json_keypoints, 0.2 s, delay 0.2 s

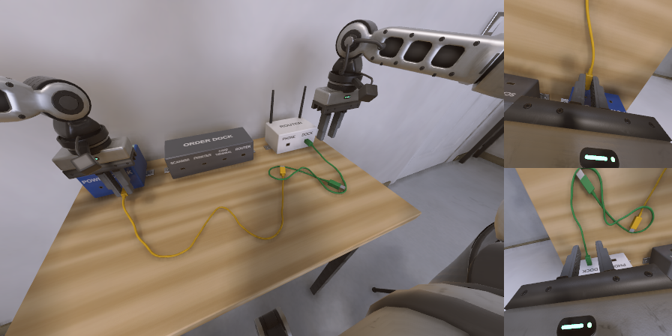R 431 -380 107, 0 0 -100, -1 100 0, 29. L 485 151 40, 0 0 -100, 0 100 0, 11. Base. Head -22 40. Camera 119 -31 336, 71 -28 -64, -37 -93 0
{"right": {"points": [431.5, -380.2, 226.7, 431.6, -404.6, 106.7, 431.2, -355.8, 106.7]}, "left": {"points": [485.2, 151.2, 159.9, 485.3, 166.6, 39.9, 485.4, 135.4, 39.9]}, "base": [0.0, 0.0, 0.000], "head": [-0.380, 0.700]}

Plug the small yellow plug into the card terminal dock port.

{"left": {"points": [489.6, 152.5, 160.1, 489.7, 162.2, 40.1, 489.8, 142.2, 40.1]}, "base": [0.2, 0.0, 0.001]}
